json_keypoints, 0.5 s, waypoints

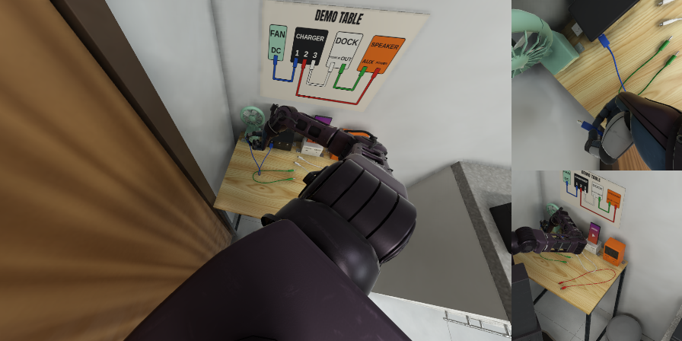R 458 -325 1005, 66 70 -27, -28 -10 -95, 1, tips 15 26 91, 16 42 93, 6 38 52, -8 37 47, -19 35 43. Base. Head -42 60. Camera 99 -49 1559, 37 -33 -87, -67 -74 0
{"arm": {"points": [378.4, -408.7, 1036.7, 461.1, -323.9, 1014.8, 455.1, -325.9, 994.6], "thumb": [15.3, 26.4, 91.2], "index": [16.0, 42.1, 92.6], "middle": [5.6, 38.4, 52.5], "ring": [-8.3, 36.5, 47.2], "little": [-18.8, 34.8, 43.0]}, "base": [0.0, 0.0, 0.000], "head": [-0.741, 1.052]}

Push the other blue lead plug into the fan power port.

{"arm": {"points": [362.5, -370.3, 991.6, 475.4, -329.1, 984.2, 472.1, -328.6, 964.4], "thumb": [17.9, 49.6, 76.3], "index": [21.4, 21.2, 72.7], "middle": [5.6, 38.4, 52.6], "ring": [-8.4, 35.8, 46.8], "little": [-18.6, 34.8, 43.1]}, "base": [0.0, -0.1, 0.000], "head": [-0.739, 1.051]}
